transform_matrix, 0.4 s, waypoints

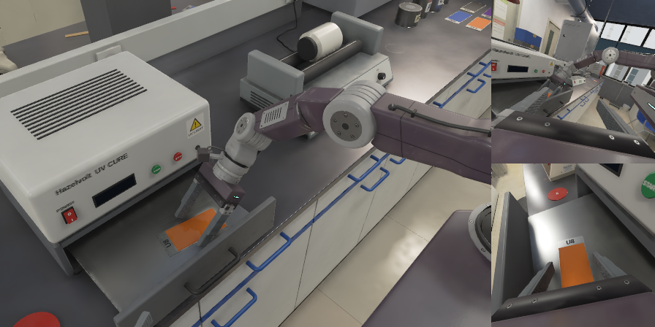R 583 33 55, 11 63 -77, 99 -17 0, 88. L 332 242 233, 45 -89 -7, -89 -45 11, 110. Camera 105 362 787, 50 -53 -68, -71 -70 2
right matrix: 0.131 0.985 0.109 0.583 0.758 -0.170 0.630 0.033 0.639 0.000 -0.769 0.055; gripper: 0.088
left matrix: 0.133 -0.885 0.446 0.332 -0.011 -0.451 -0.892 0.242 0.991 0.114 -0.070 0.233; gripper: 0.110

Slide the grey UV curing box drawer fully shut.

right matrix: 0.131 0.985 0.109 0.584 0.757 -0.170 0.631 0.033 0.641 -0.001 -0.768 0.077
left matrix: 0.132 -0.885 0.446 0.332 -0.012 -0.451 -0.892 0.242 0.991 0.112 -0.070 0.233
